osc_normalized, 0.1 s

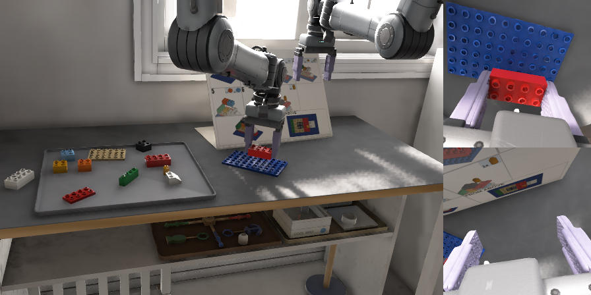R 486 -246 210, 0 0 -100, 0 -100 0, 94. L 305 -22 56, 0 0 -100, -63 -78 0, 62. Base. Camera -666 417 486, 88 -30 -38, -30 -95 6

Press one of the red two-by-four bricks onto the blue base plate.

[0.000, 0.000, 0.000, 0.000, 0.000, 0.000, -1.00, 0.019, -0.047, -0.030, 0.008, 0.000, -0.016, -0.12, 0.000, 0.000, 0.000]
